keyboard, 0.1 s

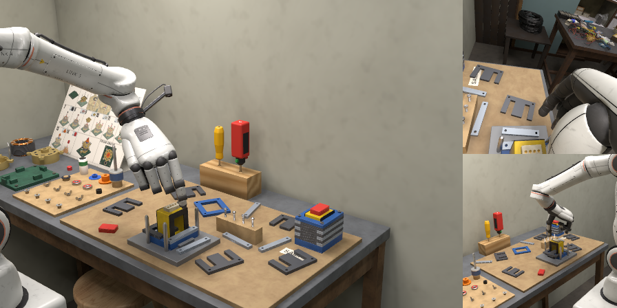R -146 540 1270, 25 96 12, 39 1 -92, 52, tips 21 16 177, 21 117 178, 9 62 106, -14 57 94, -30 56 85. Base. Camera 1496, -1 33 94, 100 2 0

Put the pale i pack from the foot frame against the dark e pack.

> d8 s7 q8 x1
